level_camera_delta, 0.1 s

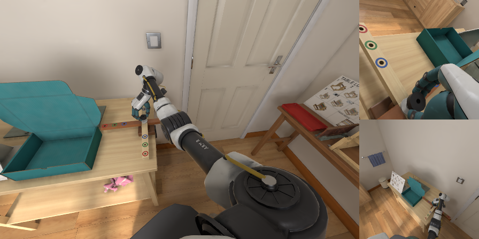R -181 502 522, 1 100 -1, -77 0 -64, 24, tips 15 26 124, 23 66 125, 7 65 125, -10 43 56, -22 42 51. Base. Head -40 42. Camera 622, 2 70 71, 100 -4 0

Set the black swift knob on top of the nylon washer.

R501508502500500500485t503526491i498483494m500489496r500500500l501500500 B500500500 E500500
